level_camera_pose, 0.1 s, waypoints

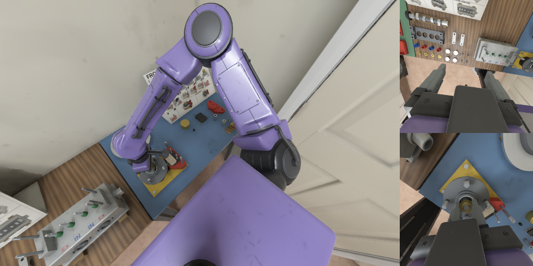R -205 545 191, 0 100 0, -20 0 98, 26. L -565 280 -121, 0 100 0, 70 0 72, 94. Base. Head -46 56. Camera 659, 0 83 56, 100 0 0
R449636298500600500480500598026 L359570220500600500570500572094 B500500500 E500500

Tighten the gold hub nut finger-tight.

R448636298500600500573500568019 E501500
